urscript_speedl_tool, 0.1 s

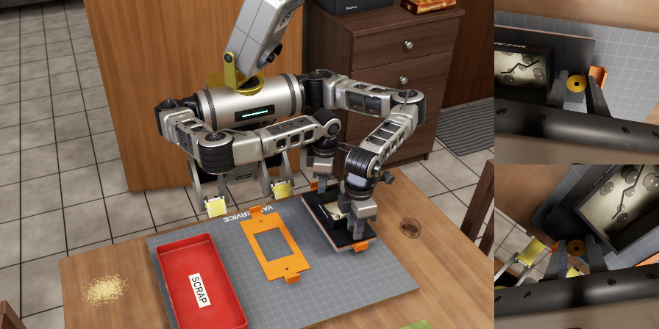R 163 909 1096, 0 100 0, -20 0 -98, 27. L 223 909 926, 0 100 0, 23 0 -97, 27. Base. Camera 968, -3 60 80, 100 5 0

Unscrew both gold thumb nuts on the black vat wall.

speedl(in_tool([-0.002, 0.003, -0.001, 0.00, 0.00, 0.00]), a=5) # right
rq_move(158) # right
speedl(in_tool([0.000, 0.000, 0.000, 0.00, 0.00, 0.04]), a=5) # left
rq_move(158) # left
set_base([0.000, 0.000, 0.00])
